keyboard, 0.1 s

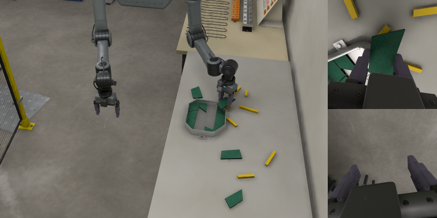R -279 1242 1384, 0 100 0, -98 0 18, 94. L 331 1231 1472, 1 100 0, 71 -1 -71, 47. Base. Camera 1301, 0 66 75, 100 -1 0

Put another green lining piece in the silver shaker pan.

L> a20 s23 q8 x10
